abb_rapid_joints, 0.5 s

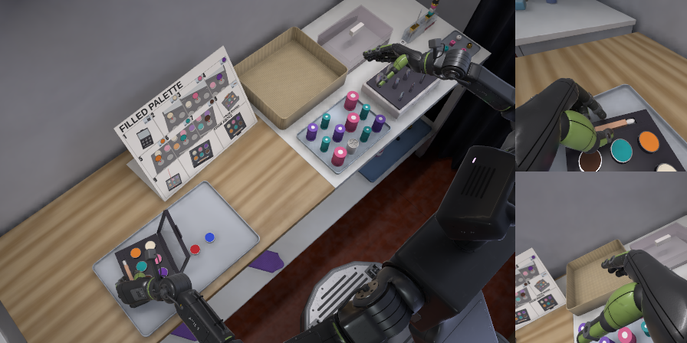R joints 17 70 2 119 -110 54 -95, 505 -305 295, 41 75 -52, 86 -51 -7, 96, tips 15 -12 123, 21 106 124, 4 106 125, -13 107 122, -28 104 102. L joints 26 61 -30 76 23 -47 111, 570 577 36, 61 -14 -78, -22 -97 0, 7, tips 15 -30 125, 15 -62 125, 7 -44 71, -10 -40 64, -22 -40 57. Torso joints 384. Base. Camera 72 558 1378, 33 -32 -89, -67 -74 1
T_ROB_R: MoveAbsJ [17.0,70.2,1.9,119.0,-109.9,54.0,-95.1], vmax, fine, tool0;
T_ROB_R: g_MoveTo 96.0;
T_ROB_R: Set_thumb [14.9,-12.0,123.1];
T_ROB_R: Set_index [21.1,105.6,124.2];
T_ROB_R: Set_middle [3.9,106.3,125.3];
T_ROB_R: Set_ring [-12.6,106.7,121.6];
T_ROB_R: Set_little [-28.2,104.4,102.2];
T_ROB_L: MoveAbsJ [25.7,61.3,-30.1,76.0,23.2,-46.7,111.3], vmax, fine, tool0;
T_ROB_L: g_MoveTo 7.5;
T_ROB_L: Set_thumb [15.3,-30.5,124.7];
T_ROB_L: Set_index [15.5,-62.0,125.5];
T_ROB_L: Set_middle [6.6,-43.9,70.6];
T_ROB_L: Set_ring [-9.7,-40.1,63.8];
T_ROB_L: Set_little [-22.0,-40.5,57.1];
Set_torso [383.6];
Set_base [0.0,0.0,0.0];

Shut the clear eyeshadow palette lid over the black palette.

T_ROB_R: MoveAbsJ [16.7,70.2,2.0,119.0,-110.0,53.9,-95.2], vmax, fine, tool0;
T_ROB_L: MoveAbsJ [25.3,64.6,-30.8,79.3,25.2,-47.8,112.7], vmax, fine, tool0;
T_ROB_L: g_MoveTo 7.9;
T_ROB_L: Set_thumb [15.0,-30.8,124.7];
T_ROB_L: Set_index [15.5,-62.6,125.5];
T_ROB_L: Set_middle [6.6,-43.8,73.7];
T_ROB_L: Set_ring [-9.7,-40.2,65.3];
T_ROB_L: Set_little [-21.5,-40.0,58.7];
Set_torso [384.6];
